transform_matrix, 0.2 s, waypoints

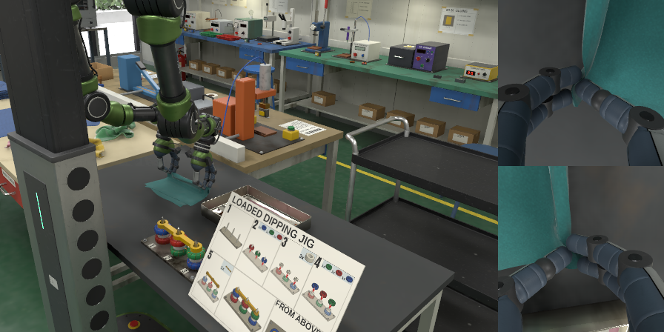R 448 6 44, 23 1 -97, 97 4 23, 0, tips 0 -17 143, 12 -4 144, -12 3 144. L 439 210 40, 22 1 -98, -97 -4 -22, 0, tips 0 4 144, 12 -8 147, -12 -13 145. Base. Camera -624 -1131 814, 69 60 -41, 66 -75 2
right matrix: -0.043 0.973 0.225 0.448 0.999 0.042 0.010 0.006 0.000 0.225 -0.974 0.044; gripper: 0.000; thumb: 0.000 -0.017 0.143; index: 0.012 -0.004 0.144; middle: -0.012 0.003 0.144
left matrix: 0.042 -0.974 0.221 0.439 -0.999 -0.042 0.006 0.210 0.004 -0.222 -0.975 0.040; gripper: 0.000; thumb: 0.000 0.004 0.144; index: 0.012 -0.008 0.147; middle: -0.012 -0.013 0.145
base: 0.000 0.000 0.000

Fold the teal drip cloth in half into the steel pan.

right matrix: -0.052 0.983 0.178 0.468 0.999 0.052 0.003 0.005 -0.006 0.178 -0.984 0.030; thumb: 0.000 -0.016 0.142; index: 0.012 -0.006 0.143; middle: -0.012 0.004 0.144
left matrix: 0.056 -0.985 0.162 0.458 -0.998 -0.056 0.004 0.208 0.005 -0.162 -0.987 0.030; thumb: 0.000 -0.001 0.142; index: 0.012 -0.002 0.144; middle: -0.012 -0.012 0.144
